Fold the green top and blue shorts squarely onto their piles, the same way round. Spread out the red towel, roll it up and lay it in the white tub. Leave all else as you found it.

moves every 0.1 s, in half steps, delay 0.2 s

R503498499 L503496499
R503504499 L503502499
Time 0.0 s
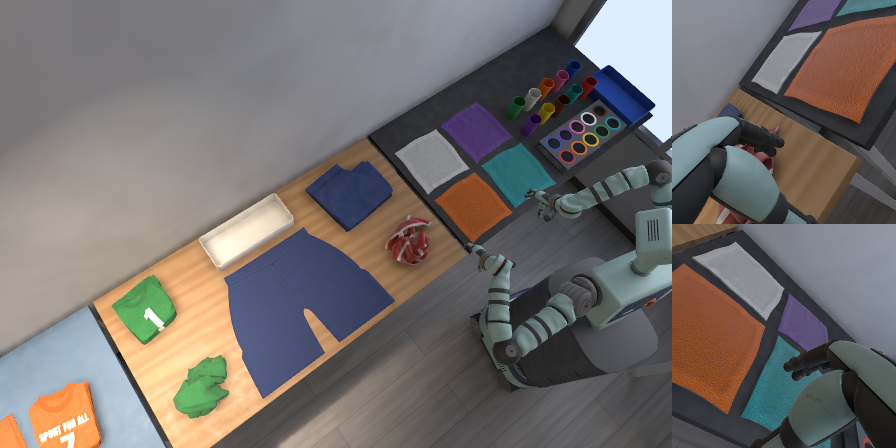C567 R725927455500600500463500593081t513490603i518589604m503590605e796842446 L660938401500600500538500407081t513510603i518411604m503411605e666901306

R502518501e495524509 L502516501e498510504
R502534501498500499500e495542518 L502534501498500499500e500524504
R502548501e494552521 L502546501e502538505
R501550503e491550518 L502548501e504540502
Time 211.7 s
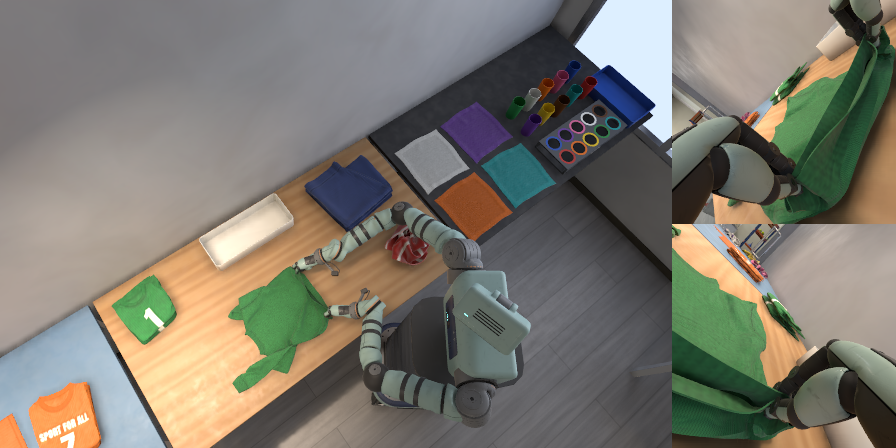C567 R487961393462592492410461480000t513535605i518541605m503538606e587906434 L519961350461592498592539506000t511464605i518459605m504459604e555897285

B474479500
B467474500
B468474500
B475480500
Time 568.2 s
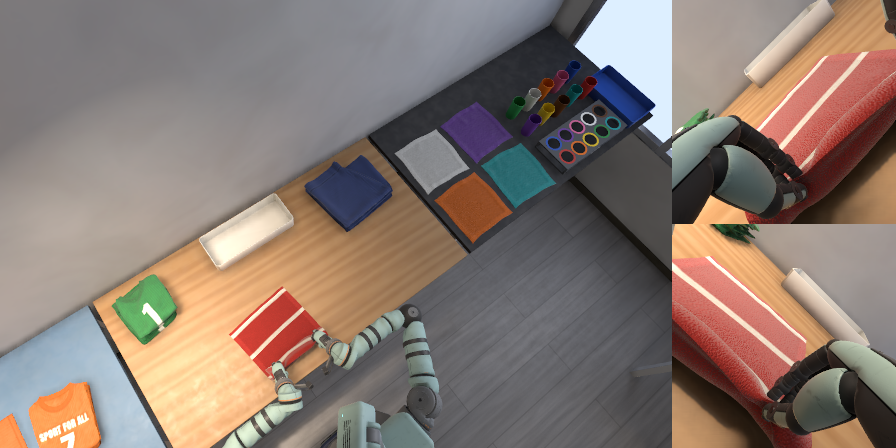C567 R506960324485599504438488578002t513533604i518547606m503548604e592932341 L474960299501599516555513418002t513471604i518456605m503457605e434926219

R489488512481496484500 L491488513479504485500i494511495m501508496
R488492514480498483500 L490490515476504486500
R489496517478498482500 L487494516476502486500
R489496517476496481500 L489496517477502484500
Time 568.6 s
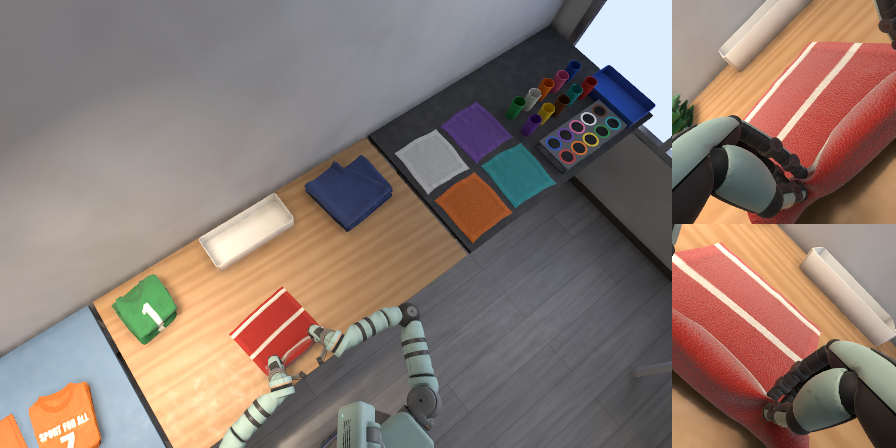C567 R504958327497599488436508577001t513533604i518547606m503547604e590927341 L472958302513599499554492416000t513471604i522460604m503458605e435922222

R487496516478496482500i500493497 L489496517477504484500
R488496514478498482500 L489496517477504484500
R488498514478498482500 L488498514476502486500
R488502514480498483500 L491502513478502486500
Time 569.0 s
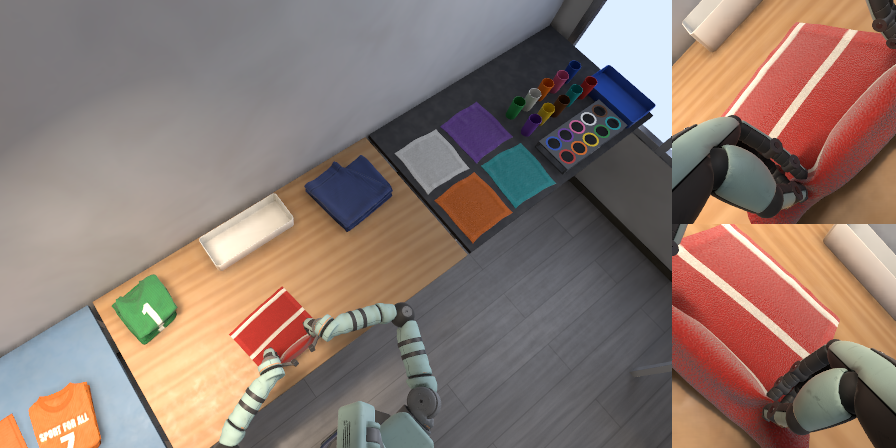C567 R502958330512595470437530572001t513533604i518547605m503546604e584925341 L470958305525595480549470418000t513471604i522460604m504459605e437920227

R491506513480498486500 L491504513480502486500
R491508513480498486500 L488506514479502487500
R491506513481498484500 L490506515479504487500
R489506512483498485500 L491508513479504487500
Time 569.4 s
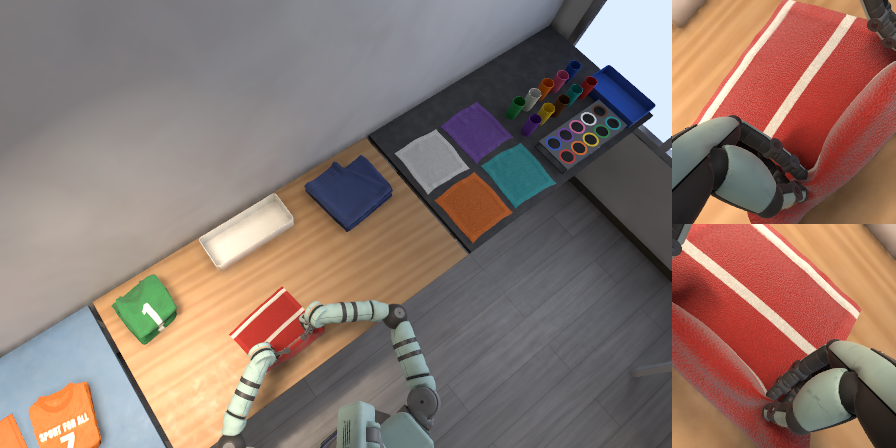C567 R500959334525586455442550564001t514533604i518547605m503546604e577924339 L467958308535586464544451425000t513472604i522461604m504459604e441919234

R489508512482496487500i499493498 L492510512479502487500
R493510510484496487500 L493510510483502489500
R496514507488498489500t500510496m500499500 L494514508487502491500
R495516506488500492500 L495516506487502491500
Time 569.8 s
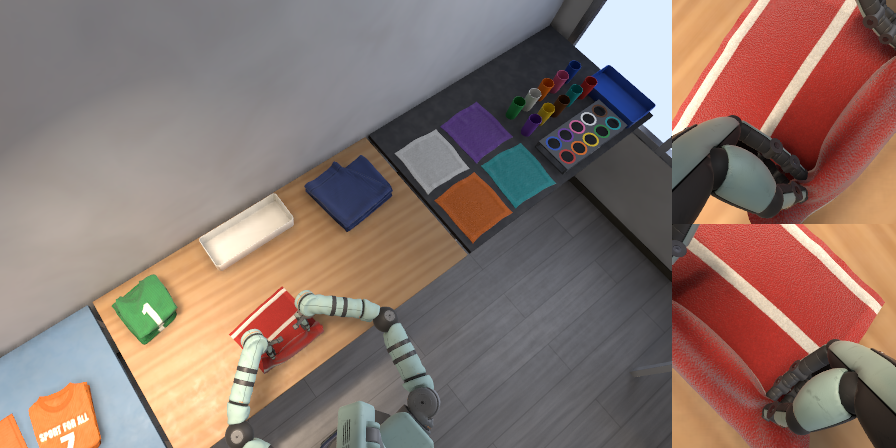C567 R497960336535575444447565554001t513533604i518546605m503546604e569923336 L465961311542575449536435433000t513472604i522461604m504459604e446919242

R496516504488500492500 L496514504488500492500
R497514505492498494500 L497514505494500495500
R498510504 L498512504496502498500
hold
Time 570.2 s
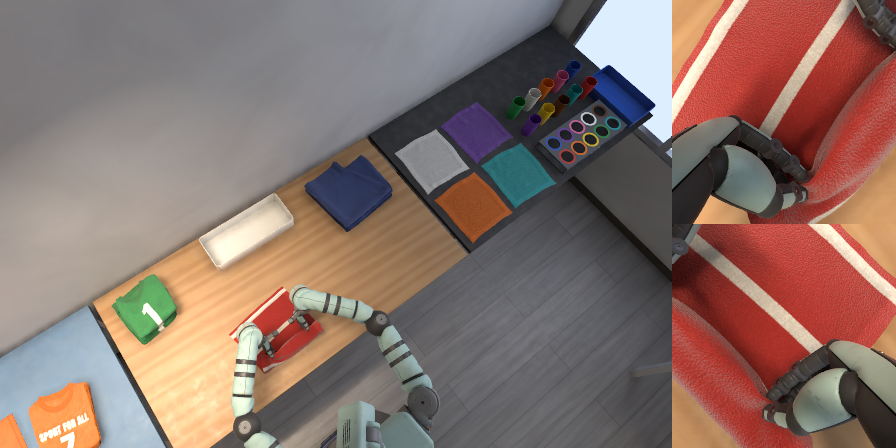C567 R496964338541567438451574547001t513533604i518546605m503546604e562924333 L464964313547567442531427439000t513472604i522461604m504459604e452921249

R503498499500500500500 L502498496500500500500
hold
hold
hold
